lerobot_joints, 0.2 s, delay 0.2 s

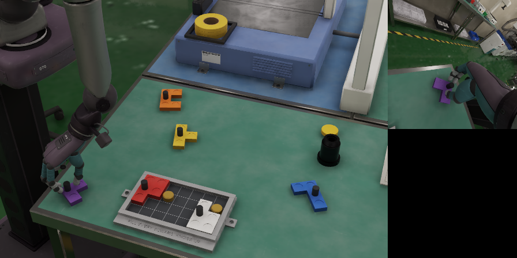R joints 8 53 -2 123 117 -37 -8, 321 -156 33, 0 0 -100, -50 -87 0, 26, tips 15 26 125, 24 67 125, 6 67 126, -10 40 66, -21 39 60. Torso joints 762. Base. Camera 1142 -744 980, -46 62 -63, 81 59 -2
{"j1.pos": 7.9, "j2.pos": 52.7, "j3.pos": -1.6, "j4.pos": 122.7, "j5.pos": 117.0, "j6.pos": -37.5, "j7.pos": -7.6, "grip.pos": 27, "thumb_x.pos": 14.9, "thumb_y.pos": 26.3, "thumb_z.pos": 124.7, "index_x.pos": 23.8, "index_y.pos": 67.3, "index_z.pos": 125.1, "middle_x.pos": 6.0, "middle_y.pos": 67.1, "middle_z.pos": 125.5, "ring_x.pos": -10.0, "ring_y.pos": 40.2, "ring_z.pos": 66.4, "little_x.pos": -21.4, "little_y.pos": 38.8, "little_z.pos": 59.9, "t1.pos": 762.4, "forward.pos": 0.0, "left.pos": 0.0, "turn_left.pos": 0.0}

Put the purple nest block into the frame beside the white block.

{"j1.pos": 7.8, "j2.pos": 53.1, "j3.pos": -1.8, "j4.pos": 122.6, "j5.pos": 116.7, "j6.pos": -37.3, "j7.pos": -7.2, "grip.pos": 16, "thumb_x.pos": 15.4, "thumb_y.pos": 34.3, "thumb_z.pos": 124.7, "index_x.pos": 21.8, "index_y.pos": 62.3, "index_z.pos": 124.1, "middle_x.pos": 4.0, "middle_y.pos": 62.1, "middle_z.pos": 124.5, "ring_x.pos": -9.6, "ring_y.pos": 40.3, "ring_z.pos": 66.2, "little_x.pos": -21.2, "little_y.pos": 39.2, "little_z.pos": 59.7, "t1.pos": 762.4, "forward.pos": -0.1, "left.pos": 0.0, "turn_left.pos": 0.0}
